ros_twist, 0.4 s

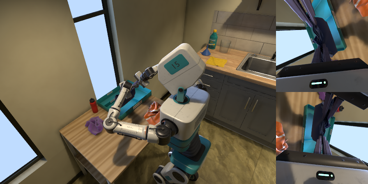R 555 -80 278, 64 11 -76, 76 1 65, 5. L 582 19 254, 57 -31 -76, -72 25 -65, 9. Base. Camera -259 748 1132, 53 -58 -62, -77 -63 -7

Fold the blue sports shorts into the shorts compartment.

right_twist: {linear: {x: 0.103, y: -0.008, z: -0.003}, angular: {x: 0.00, y: -0.03, z: 0.18}}
right_gripper: {position: 0.004}
left_twist: {linear: {x: 0.074, y: 0.001, z: -0.001}, angular: {x: -0.01, y: -0.02, z: 0.19}}
left_gripper: {position: 0.004}
cmd_vel: {linear: {x: 0.000, y: 0.000}, angular: {z: 0.000}}
